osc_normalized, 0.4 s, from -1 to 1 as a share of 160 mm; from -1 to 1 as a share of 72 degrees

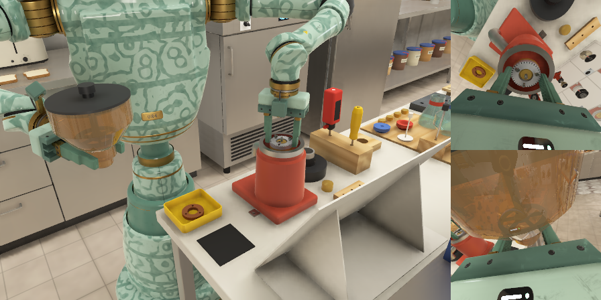R 516 -104 1080, 69 70 -18, 71 -70 0, 52. L 380 294 973, 1 -1 -100, 64 76 0, 57. Base. Camera 1086 -38 1374, -85 22 -49, 27 96 -3

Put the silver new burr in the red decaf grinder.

[0.000, 0.000, 0.000, 0.000, 0.000, 0.000, 0.25, 0.000, 0.000, 0.000, 0.000, 0.000, 0.000, -0.31, 0.000, 0.000, 0.000]
